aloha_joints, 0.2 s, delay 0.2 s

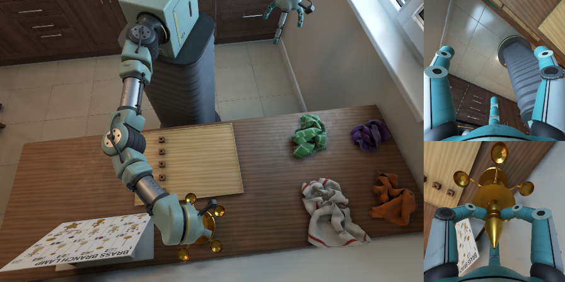R joints 76 75 -59 54 -147 125 173, 404 -703 293, 2 1 -100, 48 -88 0, 27, tips 0 -22 132, 17 11 133, -19 11 133. L joints 110 29 -89 99 -112 121 -60, 471 113 426, 0 0 -100, 0 -100 0, 142, tips 0 82 147, 71 -41 147, -71 -41 147. Torso joints 493. Base. Camera 481 -685 1010, -15 36 -92, 94 34 -2
[1.928, 0.503, -1.547, 1.729, -1.957, 2.117, -1.043, 1.00, 0.000, 0.082, 0.147, 0.071, -0.041, 0.147, -0.071, -0.041, 0.147, 1.321, 1.315, -1.029, 0.934, -2.561, 2.189, 3.021, 0.19, 0.000, -0.022, 0.132, 0.017, 0.011, 0.133, -0.019, 0.011, 0.133, 0.493, 0.000, 0.000, 0.000]

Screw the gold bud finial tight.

[1.928, 0.502, -1.547, 1.729, -1.957, 2.117, -1.042, 1.00, 0.000, 0.082, 0.147, 0.071, -0.041, 0.147, -0.071, -0.041, 0.147, 1.324, 1.317, -1.037, 0.933, -2.555, 2.187, 2.969, 0.23, 0.000, -0.024, 0.131, 0.021, 0.013, 0.132, -0.021, 0.012, 0.132, 0.493, 0.000, 0.000, 0.000]
